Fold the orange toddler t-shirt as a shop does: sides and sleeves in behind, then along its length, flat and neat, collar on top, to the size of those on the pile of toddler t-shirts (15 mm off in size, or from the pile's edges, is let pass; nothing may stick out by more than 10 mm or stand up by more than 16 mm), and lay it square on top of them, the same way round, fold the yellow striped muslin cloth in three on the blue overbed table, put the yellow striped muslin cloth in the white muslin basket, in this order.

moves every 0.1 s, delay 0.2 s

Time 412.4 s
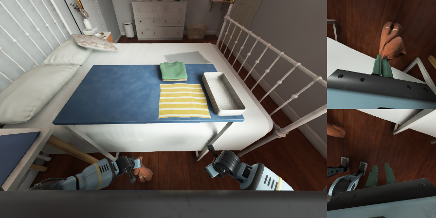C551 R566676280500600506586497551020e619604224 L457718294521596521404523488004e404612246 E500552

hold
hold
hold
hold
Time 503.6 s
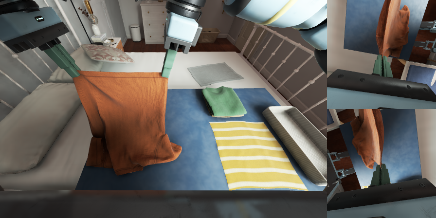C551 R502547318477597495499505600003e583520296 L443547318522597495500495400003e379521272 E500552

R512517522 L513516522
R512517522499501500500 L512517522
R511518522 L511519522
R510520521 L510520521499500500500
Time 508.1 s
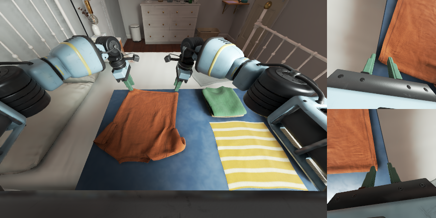C551 R517600369479598506499493600034e570546300 L458600369520598507500507400034e413543296 E500552

R500484493503492497500 L498485494503508502500
R500483488502491497500 L497483489502509503500
R502482486502490498500e514487499 L496482485501510503500
R502485483501489497500 L496485482501511503500
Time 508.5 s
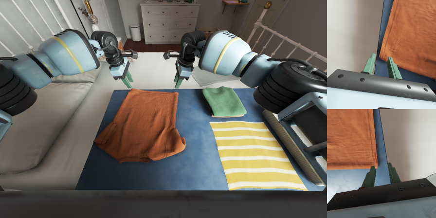C551 R517594367482598510489488599034e575542300 L457594367518598511490513401034e408539294 E500552

R502489481501489497500 L496489482501512503500
R501493479500486497500 L495493480500514503500
R502494477500484496500 L495495478500517504500
R502495474500484496500 L495495475500518504500
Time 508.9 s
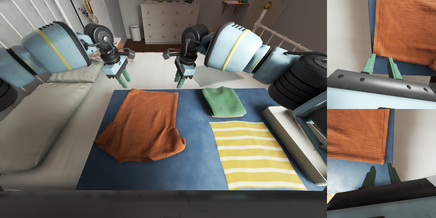C551 R518589359484598509471487595034e581539299 L455589359516598509471513405034e401537291 E500552

R502495472499484496500 L494496473499518504500
R502496470499483496500 L494496471499518504500
R502497468499483496500 L494497470499518504500
R503497467499484496500 L494497470499518504500
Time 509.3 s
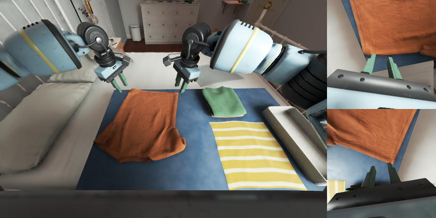C551 R519587346489599505447490584034e587537298 L453587347511599505446510417034e394535287 E500552

R502497467499484496500 L495498470499517504500e485494489
R502498468499484496500e510493496 L495498471499517504500
R502499470500484496500e507493497 L495499472499517504500
R501500472500484497500 L496500474500518503500
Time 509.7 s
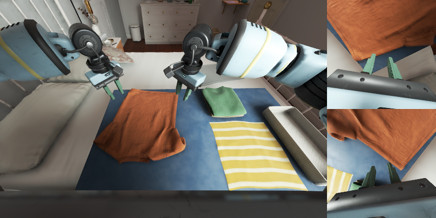C551 R520586332494600502428494569034e592535296 L450586334506600502425506434034e388533283 E500552

R501501473499484498500 L496501476500518502500
R501501474499485499500 L496501477500517501500
R501502474500486499500 L496502478499517501500
R501503475500486499500 L497504479499517501500
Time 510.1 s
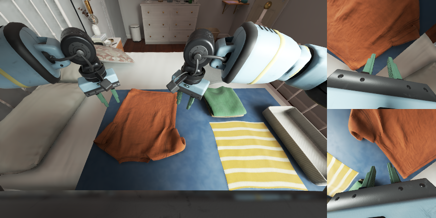C551 R521586320497600501413497550034e596534294 L449586323503600501410503456034e383533278 E500552

R501503476499486499500 L497504479500516501500
R501503477499487499500 L497504480500515501500
R501504477500487499500 L498505480499515501500
R501504478500488499500 L498505481499515501500
